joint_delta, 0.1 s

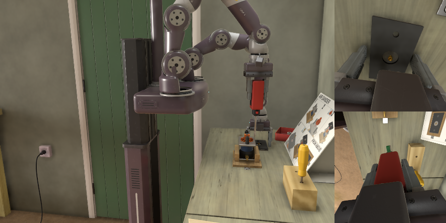R joints -11 2 22 118 1 39 -89, 350 -130 321, -1 1 -100, 99 17 -1, 46. L joints 10 57 30 92 -11 1 -87, 388 245 14, -1 0 -100, -100 -2 1, 94. Torso joints 825. Base. Camera 289 -1278 518, -23 95 -22, 97 23 -3

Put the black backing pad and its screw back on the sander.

R500499499500500502500490 L500501498502500500499460 B500500500
